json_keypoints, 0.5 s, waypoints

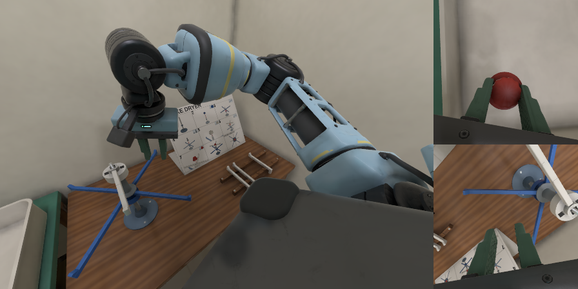R 467 -174 1059, 20 1 -98, 63 77 13, 26. L 554 417 935, 38 -18 -91, -45 -89 -1, 34. Base. Head -50 38. Camera 179 -66 1297, 51 -60 -61, -76 -65 0
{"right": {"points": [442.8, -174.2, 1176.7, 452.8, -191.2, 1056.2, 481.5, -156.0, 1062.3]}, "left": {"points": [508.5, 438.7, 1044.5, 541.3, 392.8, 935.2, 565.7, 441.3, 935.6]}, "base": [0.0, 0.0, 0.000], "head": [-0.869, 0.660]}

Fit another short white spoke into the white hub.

{"right": {"points": [385.7, -293.6, 1145.2, 402.6, -304.7, 1024.7, 445.7, -298.3, 1038.9]}, "left": {"points": [508.7, 438.7, 1044.3, 544.3, 398.5, 935.0, 563.1, 436.0, 935.3]}, "base": [0.1, 0.0, 0.000]}
